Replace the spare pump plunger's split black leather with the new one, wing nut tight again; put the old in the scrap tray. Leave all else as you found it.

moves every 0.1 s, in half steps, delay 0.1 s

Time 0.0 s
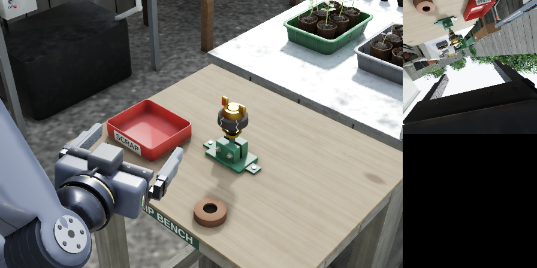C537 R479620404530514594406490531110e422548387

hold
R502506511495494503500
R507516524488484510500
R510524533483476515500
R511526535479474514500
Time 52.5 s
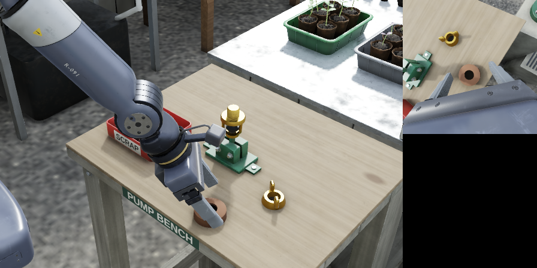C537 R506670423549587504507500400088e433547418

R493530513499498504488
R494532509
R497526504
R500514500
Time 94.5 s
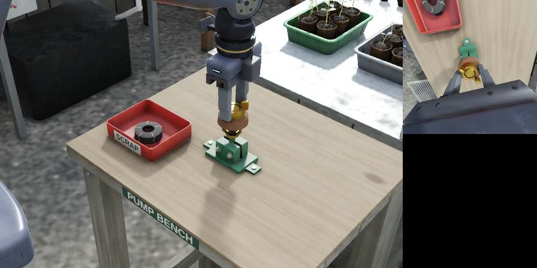C537 R515651464500600500558500582043e444556435

R498498498502608500500
R498498498502608500500
R498498498502608500500
R498498498502608500500
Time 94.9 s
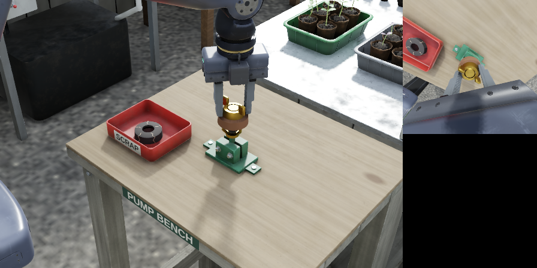C537 R515651464500600500600500504043e445557435

R498498498502606500500
R498498498502608502500
R498498498502608502500
R498498498502606502500
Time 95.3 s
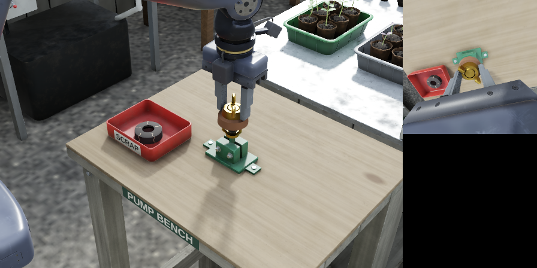C537 R515651464501600500578500438043e444556435

R498498498502608502500
R498498498502608502500
R498498498502606502500
R498498498504608501500
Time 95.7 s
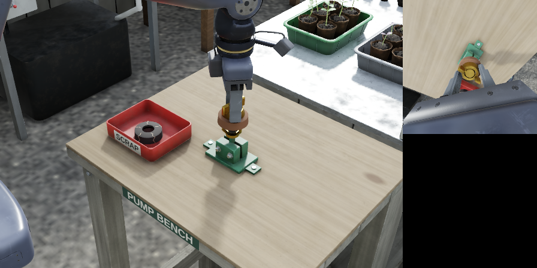C537 R515651464500600499499499400043e445557435

R498498498504606501500
R498498498502608500500
R498498498502608500500
R498498498502600500500
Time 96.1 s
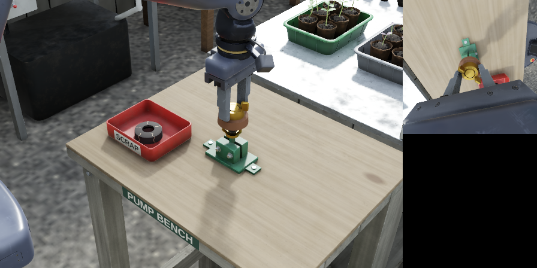C537 R515651464500600500426500432043e445557435

R498498498502570500500
R498498498500538500500
R498498498500520500500
R498498498500512498500
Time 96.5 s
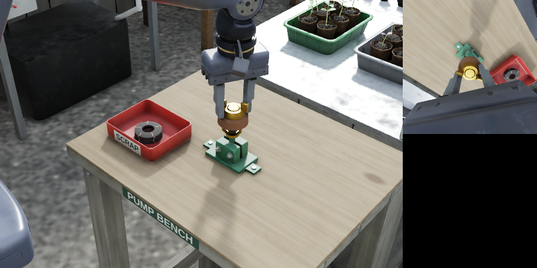C537 R515651464500600500405500468043e445557435

R498498498502512498500
R498498498500498500500
hold
hold
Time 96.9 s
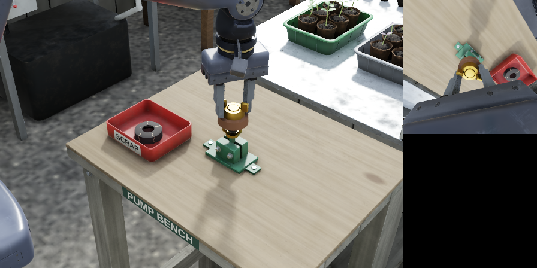C537 R515651464500600500405499469043e445557435

hold
hold
R498498498500498500537
hold
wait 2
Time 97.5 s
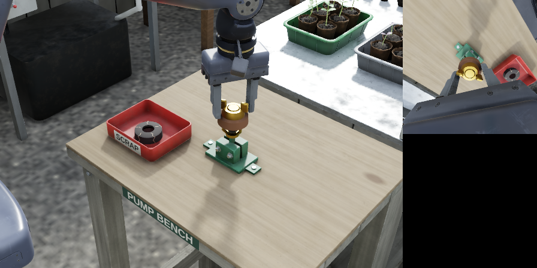C537 R515651464499600499405499469055e445557435

hold
hold
hold
hold
R498482500
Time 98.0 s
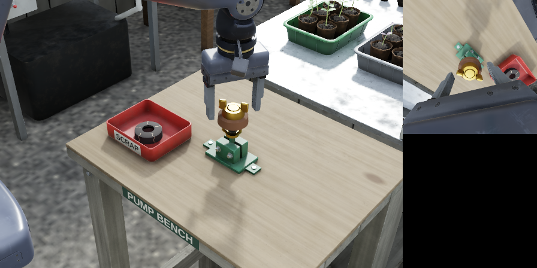C537 R515651464499600500405499468080e445557435

R498454500502500498500
R496430497504500493500
R489418494508500483500
R474420489509500477500
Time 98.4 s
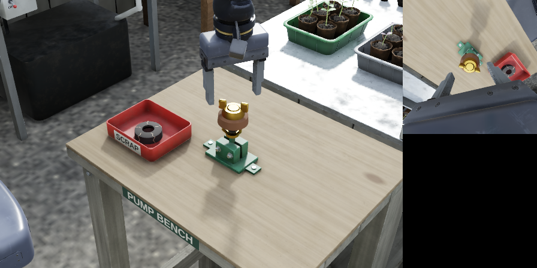C537 R515640463504600502405504468080e441554434

R457432481509500477500
R453452480508500479500
R460468484507500485500
R476482489504500493500
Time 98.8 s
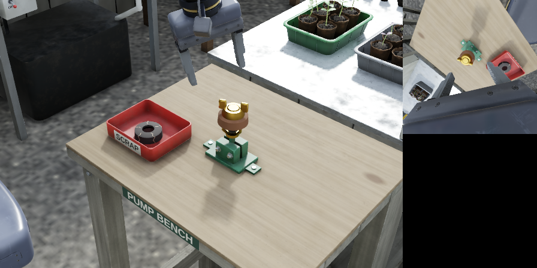C537 R506627460520598508407522469080e422544426

R491494494
hold
R500500500500500500500
hold
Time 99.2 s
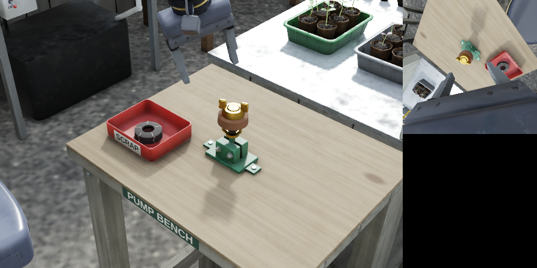C537 R504626459522597509408524469080e417542424

hold
hold
hold
hold
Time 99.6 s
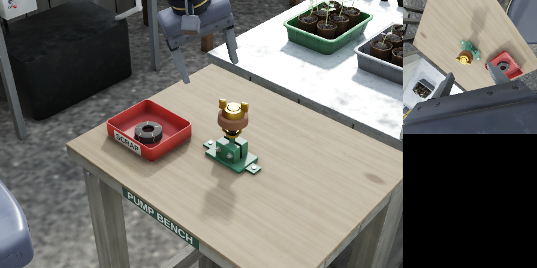C537 R504626459522597509408524469080e417542424

hold
hold
hold
hold
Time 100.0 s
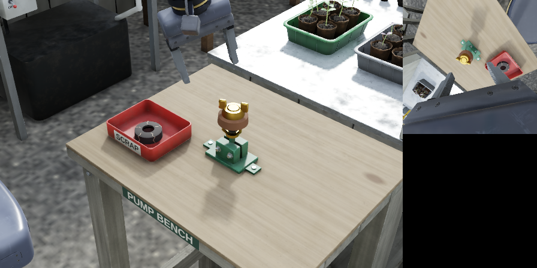C537 R504626459522597509408524469080e417542424

done
